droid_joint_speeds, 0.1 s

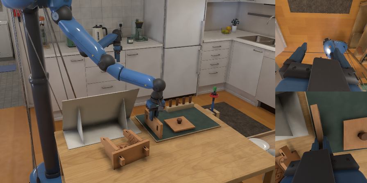R joints 37 42 39 8 -90 -137, 537 -516 93, -4 21 -98, 99 16 0, 16. L joints 26 18 97 0 -115 -26, 485 414 185, 0 0 -100, 0 -100 0, 94. Torso joints 835. Base. Camera 140 -1749 809, 22 89 -39, 97 -24 1

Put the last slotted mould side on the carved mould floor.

[0.01, -0.16, 0.64, 0.06, -0.41, 0.48, 1.00, 0.00, 0.00, 0.00, 0.00, 0.00, 0.00, 0.00, 0.000, 0.000, 0.000, 0.00]
